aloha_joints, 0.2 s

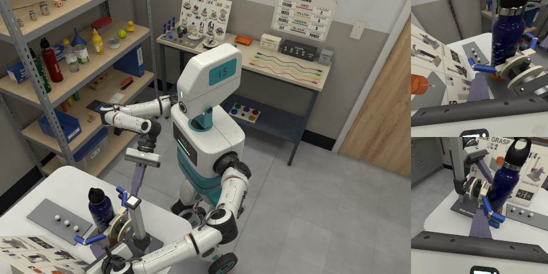R joints 91 15 -65 124 -123 86 61, 418 104 146, 58 55 -60, 69 -72 0, 0. L joints -57 138 43 60 -5 70 -83, 607 221 122, 19 -78 -60, -97 -24 0, 0. Torso joints 357. Base. Camera 561 775 1134, -39 -58 -72, -85 52 4
[-0.996, 2.413, 0.759, 1.048, -0.085, 1.226, -1.441, 0.00, 1.585, 0.269, -1.138, 2.165, -2.141, 1.495, 1.058, 0.00, 0.357, 0.000, 0.000, 0.000]

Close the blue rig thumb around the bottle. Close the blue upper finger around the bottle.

[-0.980, 2.428, 0.759, 1.110, -0.083, 1.166, -1.415, 0.00, 1.561, 0.329, -1.125, 2.148, -2.126, 1.453, 0.990, 0.00, 0.357, 0.000, 0.000, 0.000]
